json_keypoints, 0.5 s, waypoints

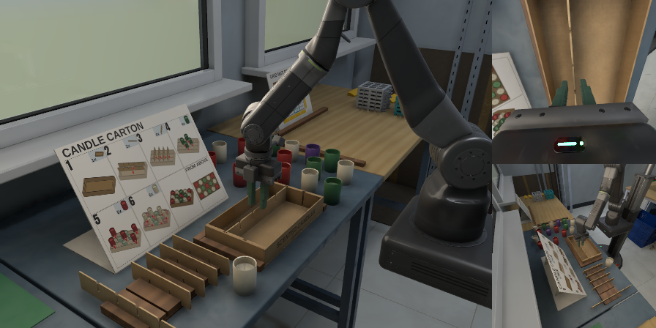R 491 144 67, 0 0 -100, -100 -3 0, 24. Base. Camera -53 966 625, 53 -74 -41, -81 -58 1
{"arm": {"points": [491.3, 143.9, 187.5, 513.1, 144.5, 67.5, 469.3, 143.1, 67.5]}, "base": [0.0, 0.0, 0.000]}

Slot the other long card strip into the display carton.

{"arm": {"points": [492.4, 229.2, 212.3, 513.1, 236.0, 92.2, 471.7, 221.6, 92.3]}, "base": [-0.1, -0.1, 0.000]}
